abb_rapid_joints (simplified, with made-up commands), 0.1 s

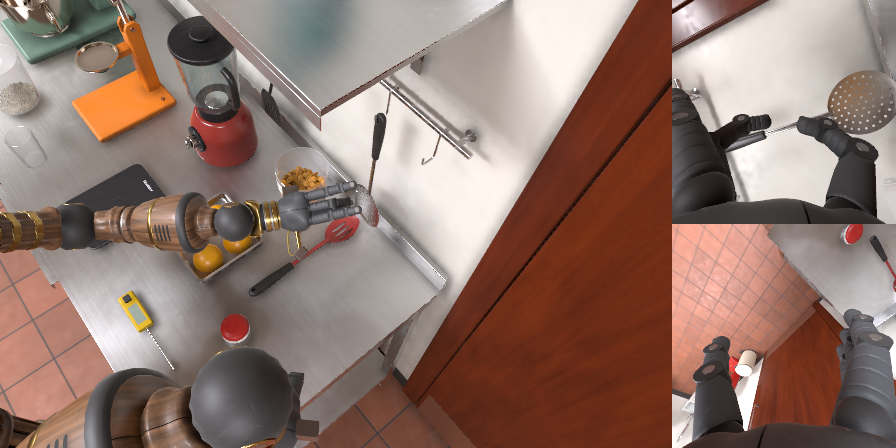R joints 109 -23 8 8 -115 -65, 666 39 503, 0 0 -100, 0 100 0, 126, tips 0 -75 145, 23 74 147, 0 74 147, -23 74 147. L joints 14 34 91 -16 -24 23, 730 525 259, 95 30 -2, -15 41 -90, 26, tips 0 23 129, 23 -101 130, 0 -21 131, -23 -103 129. Torso joints 872. Camera 733 -36 1140, -3 50 -86, 99 10 3
T_ROB_R: MoveAbsJ [109.0,-23.1,7.5,8.1,-114.9,-64.5], v10, fine, tool0;
T_ROB_R: g_MoveTo 126.1;
T_ROB_R: Set_thumb [0.0,-75.3,145.1];
T_ROB_R: Set_index [23.0,73.6,146.7];
T_ROB_R: Set_middle [0.0,73.6,146.7];
T_ROB_R: Set_ring [-23.0,73.6,146.7];
T_ROB_L: MoveAbsJ [13.7,34.3,90.9,-16.1,-23.9,22.7], v10, fine, tool0;
T_ROB_L: g_MoveTo 26.2;
T_ROB_L: Set_thumb [0.0,22.8,128.8];
T_ROB_L: Set_index [23.0,-101.3,130.5];
T_ROB_L: Set_middle [0.0,-21.1,130.6];
T_ROB_L: Set_ring [-23.0,-102.6,129.2];
Set_torso [871.7];

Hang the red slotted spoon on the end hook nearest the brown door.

T_ROB_R: MoveAbsJ [109.0,-23.1,7.5,8.1,-114.9,-64.6], v10, fine, tool0;
T_ROB_L: MoveAbsJ [11.8,36.2,92.4,-10.4,-22.0,34.0], v300, fine, tool0;
T_ROB_L: g_MoveTo 26.0;
T_ROB_L: Set_thumb [0.0,23.1,128.9];
T_ROB_L: Set_index [23.0,-102.8,129.0];
T_ROB_L: Set_middle [0.0,-20.6,130.5];
T_ROB_L: Set_ring [-23.0,-101.9,129.4];
